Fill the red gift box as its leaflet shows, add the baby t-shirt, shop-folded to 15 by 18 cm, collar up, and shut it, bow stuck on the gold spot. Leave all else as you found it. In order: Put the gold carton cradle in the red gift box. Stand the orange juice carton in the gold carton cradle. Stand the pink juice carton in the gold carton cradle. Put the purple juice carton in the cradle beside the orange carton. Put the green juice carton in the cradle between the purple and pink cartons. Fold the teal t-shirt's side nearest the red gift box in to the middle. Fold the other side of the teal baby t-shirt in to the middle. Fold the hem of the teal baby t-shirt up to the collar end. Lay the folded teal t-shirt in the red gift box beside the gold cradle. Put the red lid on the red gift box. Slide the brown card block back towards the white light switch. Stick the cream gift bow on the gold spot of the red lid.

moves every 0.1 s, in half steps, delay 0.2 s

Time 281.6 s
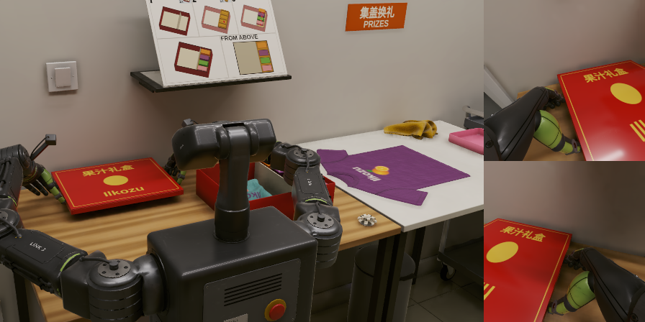C522 R454674646453585475457503590084t515497625i520596625m504596625r487597622l472598606e546641587 L377676606547585525550498413085t515503624i520403625m504404625r488403621l472403606e383648499

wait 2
R495496495 L510496501
R495492495i504498501 L510492499
R497488492 L510490499t500499500i504502501
R497486490 L510486499
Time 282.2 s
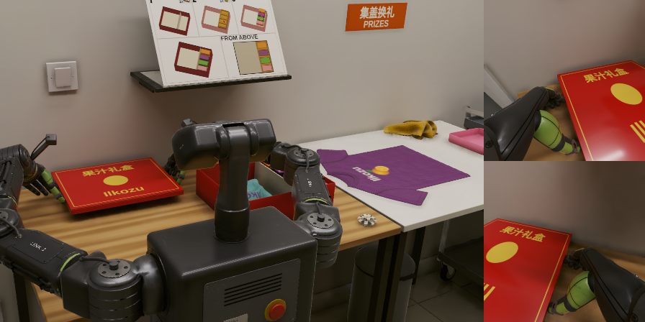C522 R454674646453585475457503590084t515497625i520597625m504596625r487597622l472598606e546641587 L377676606547585525550498414085t515503624i520403625m504404625r488403621l472403606e383648499

R497484492i504498501 L510484499
R497484492 L510484499
R495486493i504498501 L510486501t500501500i504503501
R495488493i505498500 L510488501
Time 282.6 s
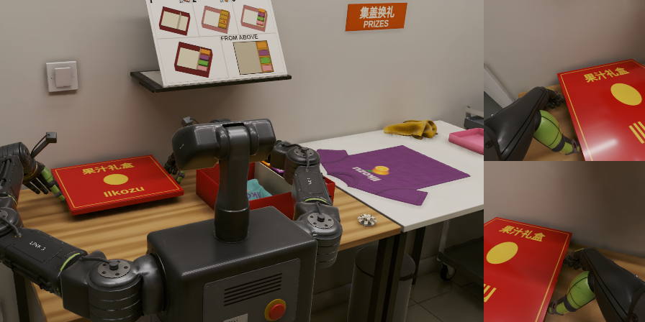C522 R454672646453585475457503590084t515497625i520596625m504596625r487597622l472598606e546640586 L377674606546585525550498414084t515502624i521403625m504404625r488403621l472403606e383647499

L510490501
Li504502500
hold
hold
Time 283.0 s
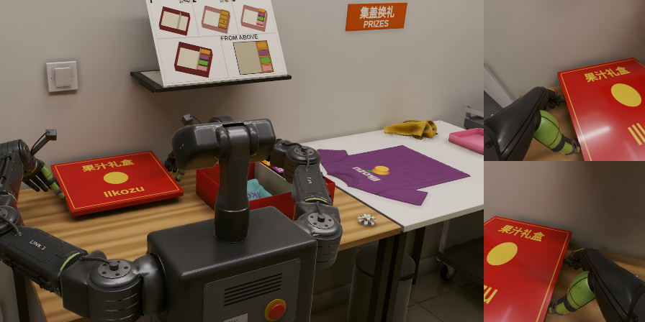C522 R454671646453585475457503590084t515497625i521596625m504596625r487597622l472598606e546639586 L377672606546585525551498414084t515503624i521404626m504404625r488403621l472403606e383646499

R495502493i504499501 L510502501
R495508493 L508508501
R495510493 L508512501
R495510495 L508510501
